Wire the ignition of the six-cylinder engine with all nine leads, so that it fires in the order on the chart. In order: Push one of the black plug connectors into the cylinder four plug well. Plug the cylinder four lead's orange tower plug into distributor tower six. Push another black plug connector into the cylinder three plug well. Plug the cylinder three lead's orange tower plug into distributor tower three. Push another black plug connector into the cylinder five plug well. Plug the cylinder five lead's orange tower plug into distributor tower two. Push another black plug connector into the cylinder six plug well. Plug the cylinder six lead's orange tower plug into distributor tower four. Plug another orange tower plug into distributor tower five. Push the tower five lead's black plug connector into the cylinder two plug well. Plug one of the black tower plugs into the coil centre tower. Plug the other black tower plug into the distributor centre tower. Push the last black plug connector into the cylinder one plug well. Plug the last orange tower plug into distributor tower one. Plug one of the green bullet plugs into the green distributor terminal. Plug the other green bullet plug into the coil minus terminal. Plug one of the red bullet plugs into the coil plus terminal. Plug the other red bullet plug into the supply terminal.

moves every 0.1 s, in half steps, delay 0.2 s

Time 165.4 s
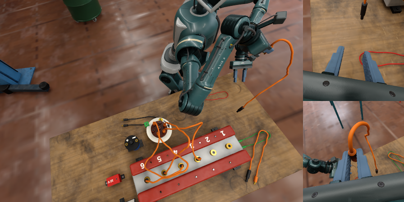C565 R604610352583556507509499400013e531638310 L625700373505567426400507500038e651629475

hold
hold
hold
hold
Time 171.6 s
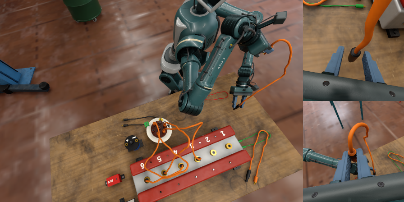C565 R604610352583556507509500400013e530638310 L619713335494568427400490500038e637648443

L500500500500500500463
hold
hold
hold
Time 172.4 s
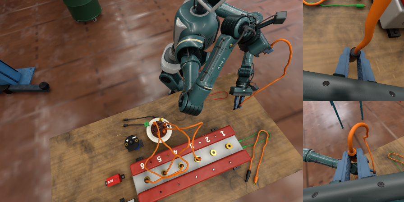C565 R604610352583556507509499400013e531638310 L619713335494568427400490500016e637649443

R504504501 L500494506
R511512501 L502484514500502500500e516500518
R525528501 L513472529499506498500e530500537
R539544503 L522464544499510498500
R549556504 L531454555499516496500
R554562505 L538450564501522496500
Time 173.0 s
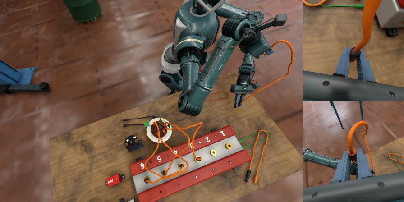C565 R607613352583556507509500400013e530639310 L620710338493568427400491502016e640649447

R551560503 L546448568502526493500
R545552503 L549446571502528493500
R532536503 L549448571501528496500
R517522501 L546450570501528496500
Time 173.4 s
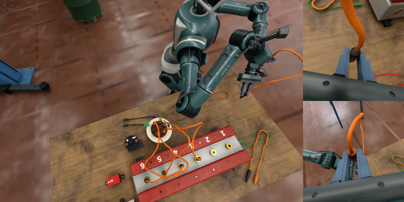C565 R617626353583556507509500400013e528642310 L628700351485568429401495516016e649645462

R506508500 L541454561501526496500e515504556
R502502499 L534460550501520496500
L525472534501514496500
L515486521501508498500
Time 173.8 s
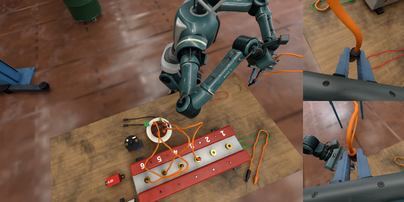C565 R622631353583556507509500400013e529643309 L637689366473569433407498536016e654647477

L507494508500504500500
L503498503
hold
hold
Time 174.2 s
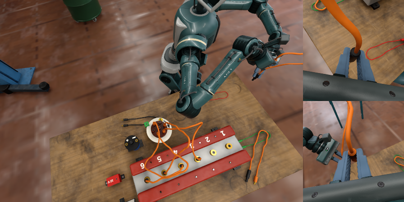C565 R622631353583556507509500400013e529643309 L641685371470570436409500542015e655647481

hold
hold
B499500499
B497499492
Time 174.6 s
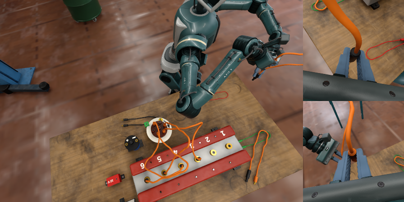C565 R622631353583556507509500400013e529643309 L641685371470570435409500542015e655647481

B493497478
B487496462
B482494449
B478493438
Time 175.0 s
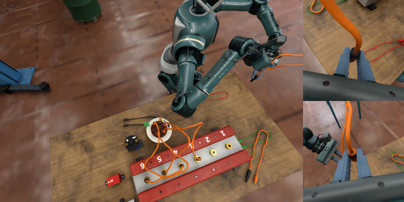C565 R616631350583556504505499400013e524643310 L636685367467570437411500546015e654647478

B476493431
B475493428
B475493430
B477494435
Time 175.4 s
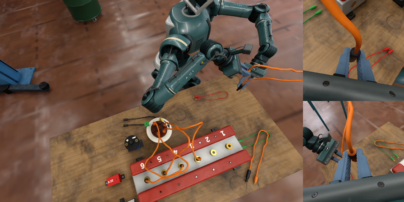C565 R587631339582556488486500401013e491643317 L610685353456570444422500562015e650647460

B480495443
B484495455
B489496469
B495498484
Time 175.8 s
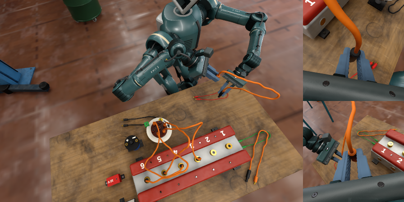C565 R557631335579556473468500405013e457643332 L582685344446570453434500575015e640647440

B500498491
B503494484
B504489468
B505483452
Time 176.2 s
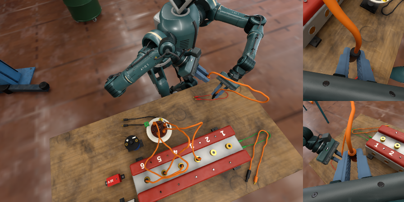C565 R550631334577556469463499407013e447643337 L575685342444570456438500579015e637647434

B506479440
B507476432
B508475429
B508475429
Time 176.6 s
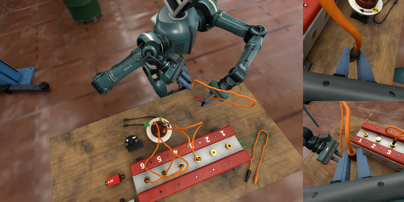C565 R528631325572556458450499414013e430643342 L554685328438570465451500587015e631647414

B507477434
B506479442
R501500502500502500500 B505483453
B503489467
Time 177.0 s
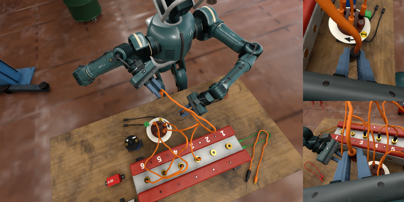C565 R497631317562556444433500426013e405643355 L524685315432570479470500595015e616647383

B502495483
hold
hold
hold
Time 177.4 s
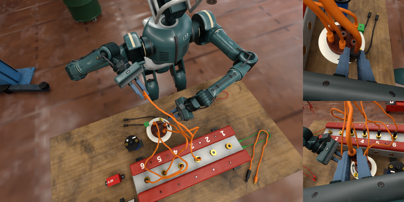C565 R484631316556556439427500432013e393643363 L510685312431570484478500598015e606647369

hold
hold
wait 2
R495504497500498500500 L509492502
R488512495500496500500 L520482504
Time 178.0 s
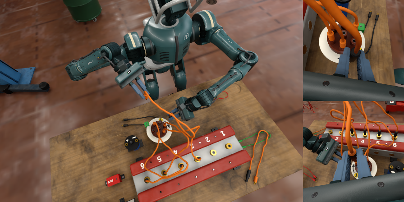C565 R485631316556556439427500432013e393643363 L511685312430570484478500597015e606647369

R479526492501490502500 L535464504499496498500
R471542488502486501500 L547446505499490498500
R468554485502484501500 L556432500499482496500
R470562484502484501500 L560428492499476496500e535444533
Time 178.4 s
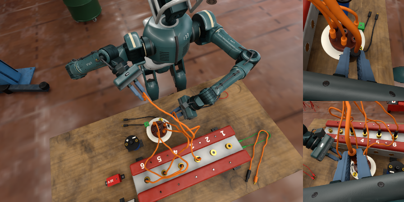C565 R482634315558556441429499429013e391644367 L515681313431570483476500597015e609645371

R474568485502484501500 L567428480498470499500
R479572485502484501500 L572434470498468499500
R485574486502484501500 L578448462498468499500
R491576484501484502500 L584460454499466498500
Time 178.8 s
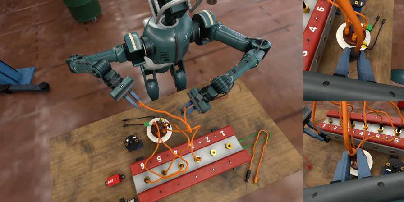C565 R476647312565558450439501421013e386648380 L528666311437571471460502592015e617635378

R495576485501484502500 L588472444500466500500e515478521
R500574485500484500500 L590476439498466501500
R502572485498484501500 L590482437498466501500
R504570484498484501500 L588490438498466501500
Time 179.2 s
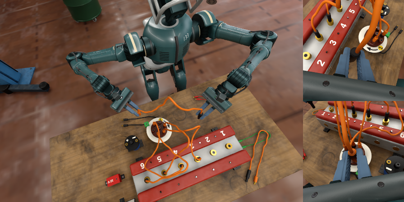C565 R474663309570558459449502414013e385648384 L546657301446572456439503579015e621629383

R503568482498486499500 L578506439498464501500
R504564480498486499500 L562522444499464502500e494498495
R509552481498488499500 L537544449499466502500e488500489
R515538481498492499500 L518560451499468502500
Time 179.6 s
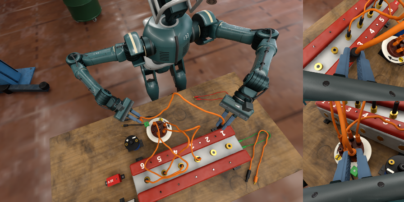C565 R475678306575557467459501409013e386648382 L564655288459571443421503561015e622628384

R524524484 L501574448501470502500
R529514487 L490582447501474502500
R532508488 L485582450501478502500
R532506488 L487576458499482502500e460526464
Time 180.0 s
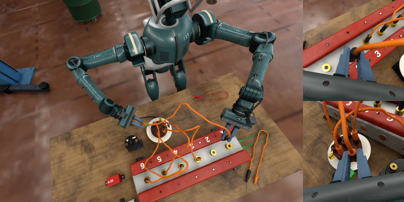C565 R478687302578556471465500406013e388648375 L569667277472570434409502540015e618630380

R530506489 L489562472499488502500e469518474
R526504490 L493548483501492502500e481518485
R519502494 L498532492
R511502497 L499518498
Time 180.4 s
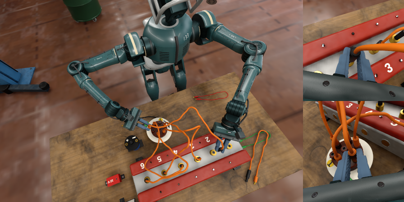C565 R485689299578556471465500406013e390649368 L566683268480570431404500528016e610636373

R506500498 L501508502
R502500499
hold
hold
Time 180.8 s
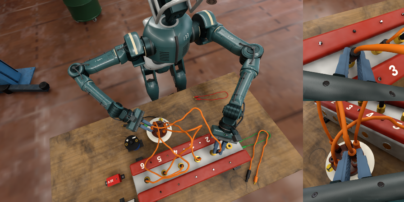C565 R488690298578556471465500406013e391650366 L566688267481570431403500526016e608638371

hold
hold
R502500499
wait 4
R503508503498498501500 L500510500
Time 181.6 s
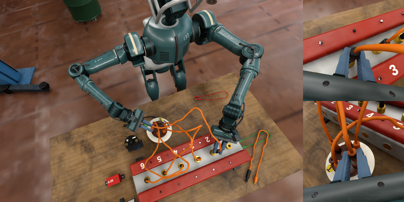C565 R488690298578556471465500406013e391650365 L566688267481570431403500526016e609638371

R504518507 L501518502
R504518505498500499500 L502520501
R501514502 L502514499498500501500
R500514500 L500512500
R500516500 L498514501500500500500
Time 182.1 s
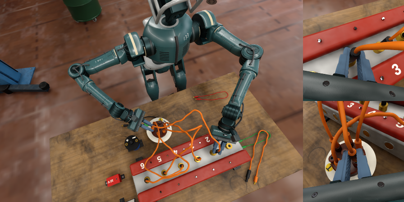C565 R489692299578556471466499406013e391650365 L566691267481570431403500526016e609640371

L500510500
hold
hold
hold
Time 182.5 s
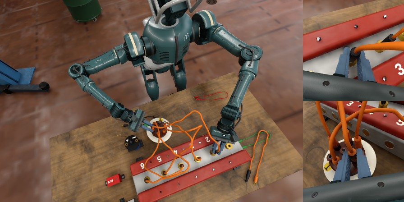C565 R489694299578555470466498406013e391650365 L566693267481569431403500526016e609641371

L500514500
L500528500
L500538500
L500544500
L500548500
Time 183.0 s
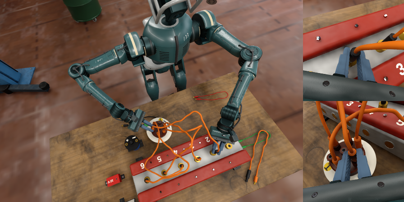C565 R489694299578555470465498406013e391650365 L566695267481569430403500526016e609642371

L500556500
hold
L500536500e493506496
L500518500e492496494
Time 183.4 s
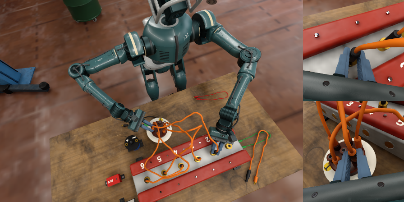C565 R489694299578555470465498406013e391650365 L566697267481568429403500526016e609644371

L500500500
L500496500
R500506500 L498494501
R500504500501500502500
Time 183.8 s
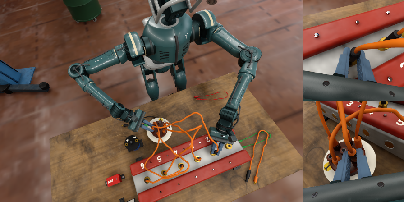C565 R489694299578555470465498406013e391650365 L566697267481569430403500526016e609643371

hold
hold
R500518500 L501500502
R500530500 L501504502
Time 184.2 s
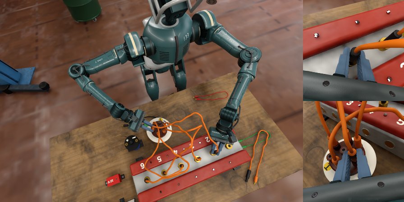C565 R489694299578555471466498406013e391650365 L566697267481569430403500526016e608643371

R500538500 L501506502
R500544500
R500538500
R500536500
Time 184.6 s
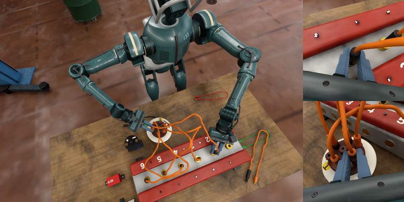C565 R489696299579554470465498406014e392650365 L566697267481569430403500526016e608643371

R500518500
R500502500
R500498500
hold
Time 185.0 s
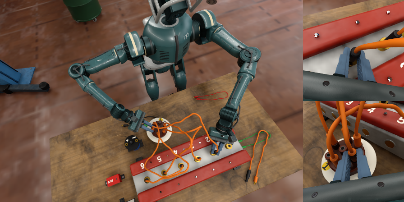C565 R489696299579553470465498406013e391650365 L566697267481569430403500526016e608643371

hold
R500502500
R500506500500500500510 L501506502502500499510
hold
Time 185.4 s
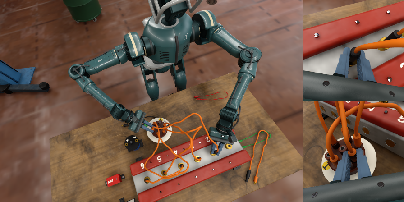C565 R489696299578556471466499406013e392650365 L566697267481569430403500526016e609643371

hold
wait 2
R496498501 L501496504
R491492505 L502492508
R481480508 L506482519
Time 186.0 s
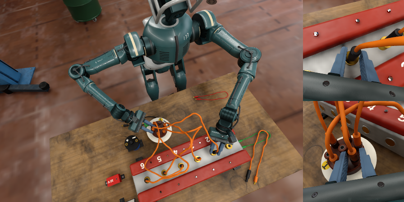C565 R489697299578556471466499406023e392650365 L566698267481570431403500526026e609643371

R472472511 L509472529
R463462515 L511458536
R455456518501500502503 L511448543
R453460518502498506500e484500544 L513438548e534454536
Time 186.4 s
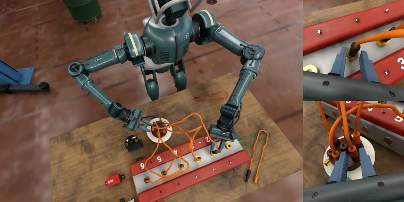C565 R485693301578556471465499406023e390649369 L567694271481570431403500526026e612640373

R457470517501498510500 L514432552e534450542
R464490513503496518500 L514432552
R470510511504494526500 L511434551500500500509
R475522508504492532500 L500446550502504499500
